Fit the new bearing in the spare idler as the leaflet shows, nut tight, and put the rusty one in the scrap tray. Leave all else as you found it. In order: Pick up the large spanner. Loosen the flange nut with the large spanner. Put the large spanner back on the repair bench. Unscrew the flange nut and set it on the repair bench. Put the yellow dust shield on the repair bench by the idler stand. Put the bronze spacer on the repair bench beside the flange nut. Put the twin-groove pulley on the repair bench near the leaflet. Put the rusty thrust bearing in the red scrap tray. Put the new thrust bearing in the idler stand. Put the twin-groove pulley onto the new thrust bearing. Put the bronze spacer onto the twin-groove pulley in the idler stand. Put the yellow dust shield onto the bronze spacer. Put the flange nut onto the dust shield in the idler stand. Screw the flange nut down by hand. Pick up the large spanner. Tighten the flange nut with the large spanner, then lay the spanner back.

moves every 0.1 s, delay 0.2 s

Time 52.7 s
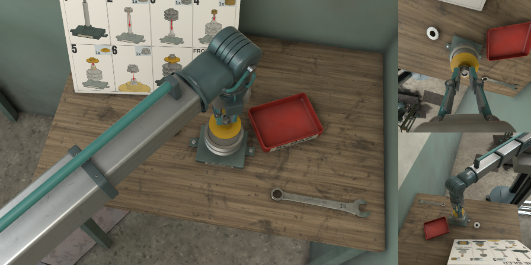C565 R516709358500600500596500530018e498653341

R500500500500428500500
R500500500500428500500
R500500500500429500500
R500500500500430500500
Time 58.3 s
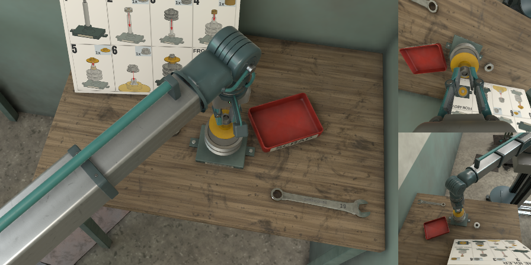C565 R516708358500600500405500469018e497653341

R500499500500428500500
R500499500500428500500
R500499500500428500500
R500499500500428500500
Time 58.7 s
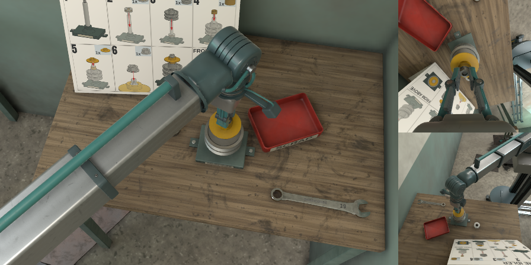C565 R516708358500600500459500409018e497653341

R500499500500429500500
R500499500500428500500
R500499500500428500500
R500499500500428500500
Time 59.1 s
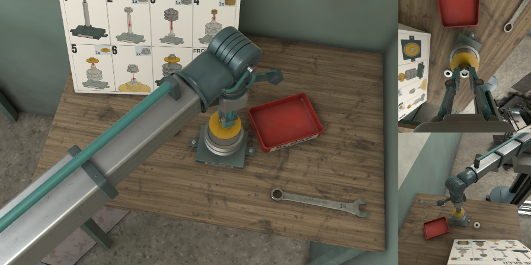C565 R516708358500600500540500408018e498653341

R500499500500428500500
R500499500500428500500
R500499500500428500500
R500498500500429500500
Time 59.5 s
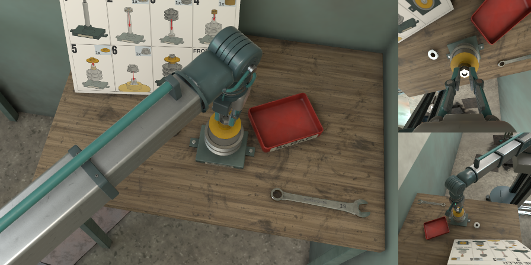C565 R516708358500600500595500468018e498653341

R500499500500431500500
R500500500500445500500
R500500500500461499500
R500500500500479499500
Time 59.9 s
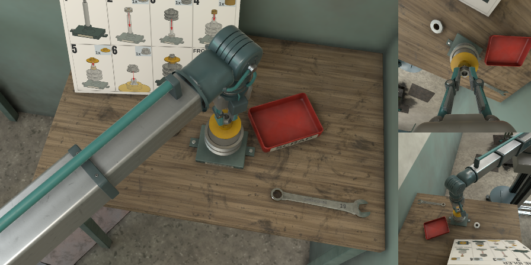C565 R516708358500600500588500547018e498653341

hold
R500500500500497500500
hold
hold
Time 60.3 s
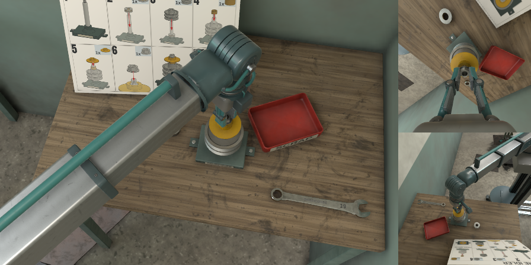C565 R516708358500600500573500568018e497653341

hold
R500495500
R500490499500501500500
R501484497500505500500
R502483493500510500500
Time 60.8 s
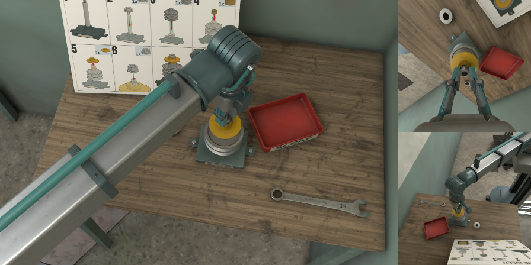C565 R516707358500600500573500568018e498653341

R505491484500516500500
R508502476500521500500
R510514472500523500500
R511521471500524500500
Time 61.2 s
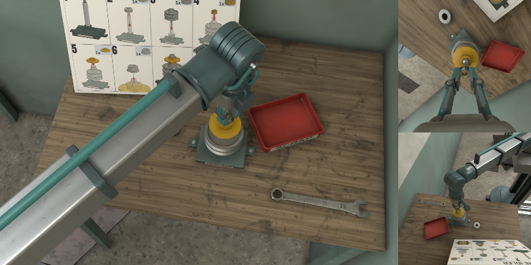C565 R517703354500600500581500559018e498648339

R510526472500525500500
R509527473500525500500
R509528474500525500500
R509530475500525500500
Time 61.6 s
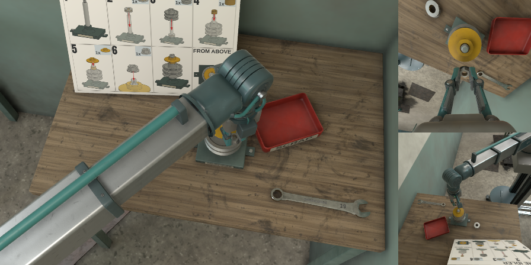C565 R520710345500600500594500533018e501653330

R509531476499525500500
R508531476500525500500
R508531477500525500500
R508531478500525500500
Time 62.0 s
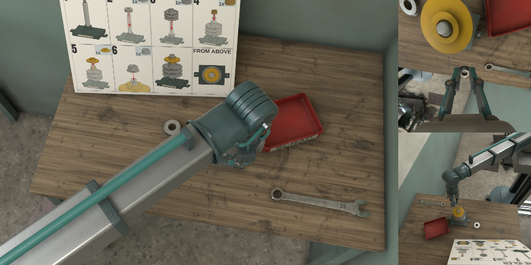C565 R523720336500600500600500505018e503662322

R508532478500524500500
R507532479500524500500
R506533480500524500500
R506532482500524500500
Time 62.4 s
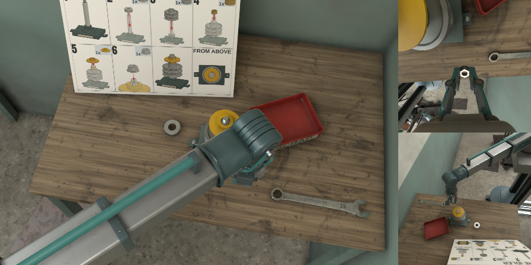C565 R526731329500600500597500476018e505671316

R505529486500520500500
R504524490499516500500
R502519495499510500500
R501516497
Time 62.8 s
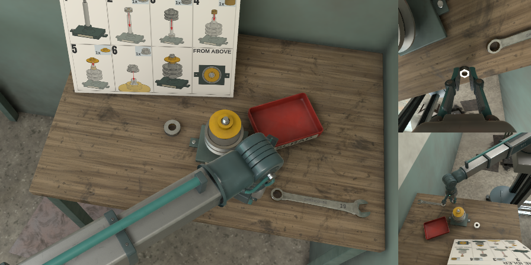C565 R528741323500600500587501451018e507681310

R500512499
R500508500
R500505500
R500502500501500500519
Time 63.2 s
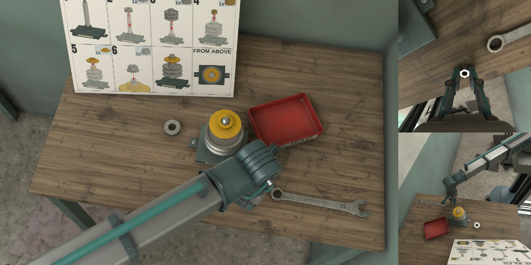C565 R528746322500600499584500446018e507686309

R500501500
hold
hold
hold
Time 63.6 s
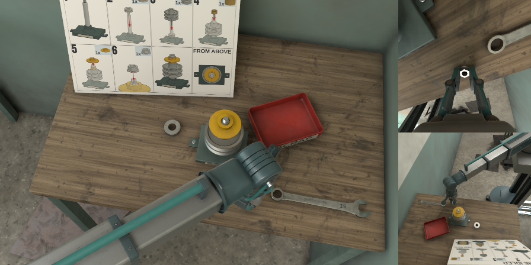C565 R528747322500600500584500446021e507687309

hold
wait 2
R500493500499500500516
R500484500
R499467502500503500500
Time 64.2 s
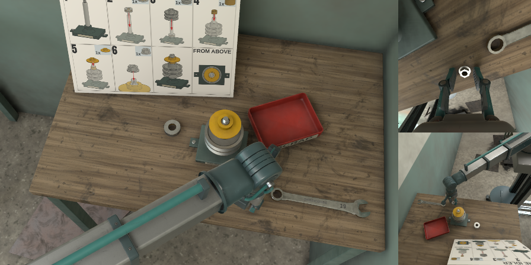C565 R528747322500600500584501446037e507687309

R498453504500505500500
R497441509500508500500
R495438515500509500500
R492439523500509500500
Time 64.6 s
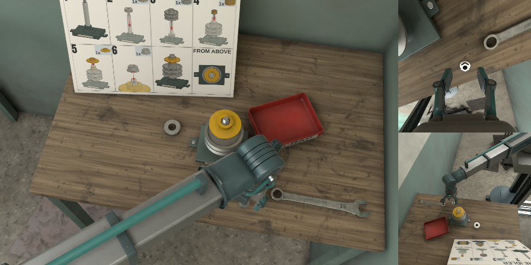C565 R528738323500600500583500444054e507679309

R489442532500509500500
R485449541500509500500
R483457549500509500500
R480470555500509500500
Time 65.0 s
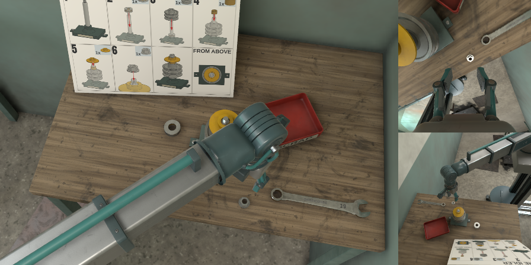C565 R526718329500600500576500435054e505661315

R480482558500509500500
R482497552500508500500
R485509541500507500500
R491518525
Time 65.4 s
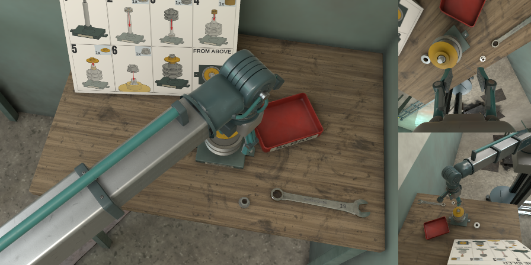C565 R520706347500600500569500428054e500651331

R496520512
R499517504
R500512501
R500507500
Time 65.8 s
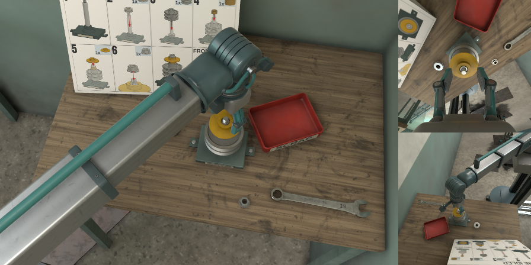C565 R516710357500600499564499424054e498655341

hold
hold
R500500500500500500474
hold
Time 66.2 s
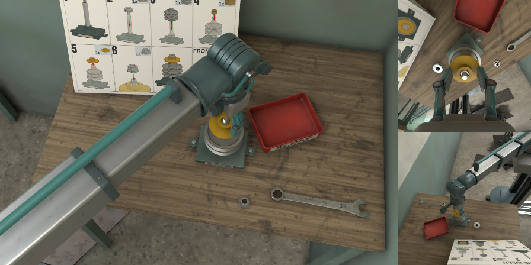C565 R516713358500600500564500424054e498657341

hold
hold
hold
hold
hold
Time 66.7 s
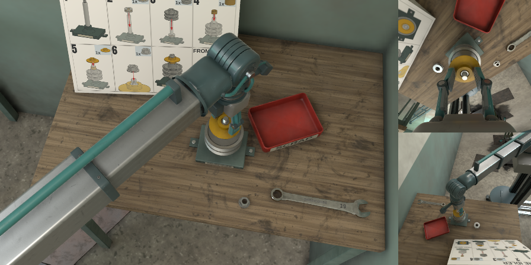C565 R516713358500600500564500424036e498657341

hold
R500495500500500500494
R500489500
R500479500
R498472498
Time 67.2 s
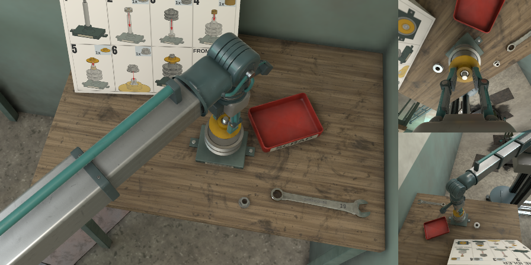C565 R516713358500600500564500424033e498657341

R488471492
R475477484
R460493475
R451510469
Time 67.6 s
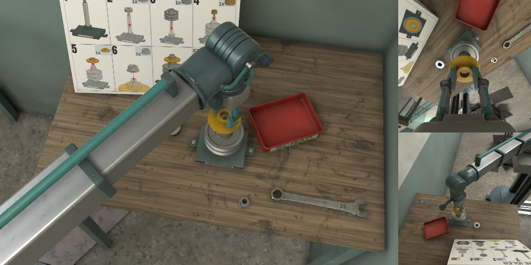C565 R514704356500600500564500424033e497650340

R449527468
R452539470
R459550474
R467558479
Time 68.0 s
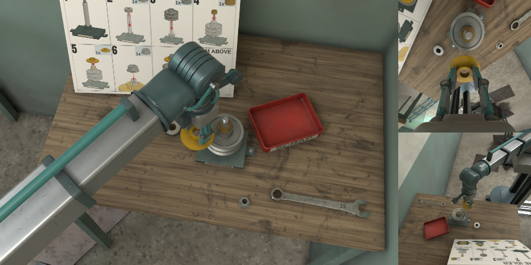C565 R498708347501600500564499424033e482651331

R476563484
R483564489
R490557493
R494547496
